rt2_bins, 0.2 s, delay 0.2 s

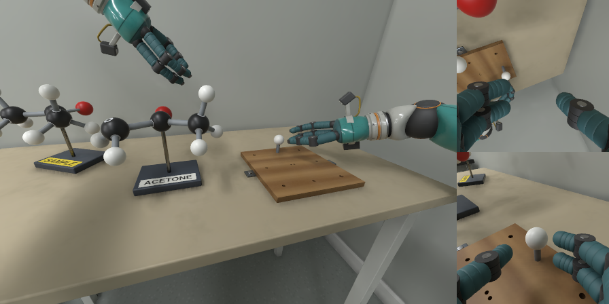R 629 -156 885, 38 88 -29, 92 -40 -1, 38, tips 0 -28 145, 12 27 147, -12 27 147. L 615 122 1046, 42 -61 -68, 90 17 40, 44, tips 0 31 145, 12 -30 147, -12 -29 147. Base. Head 2 24. Camera 198 4 1031, 91 3 -40, 4 -100 0

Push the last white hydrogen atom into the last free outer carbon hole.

0 128 128 128 128 128 128 178 128 128 128 128 128 128 128 128 128 128 128 128 128 128 128 166 128 128 128 128 128 128 128 128 128 128 128 128 128 128
